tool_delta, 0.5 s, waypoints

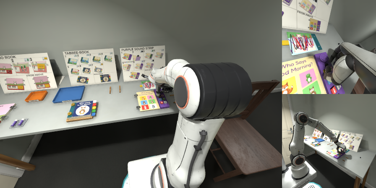R 164 608 617, 0 100 0, 65 -1 76, 5, tips 25 48 154, 25 86 157, 9 61 104, -14 57 94, -30 56 84. Base. Camera 639, 0 70 71, 100 0 0

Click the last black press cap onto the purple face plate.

R490547469501501505502t500499500i500501500m500501501r500500500l501500501 B500500500
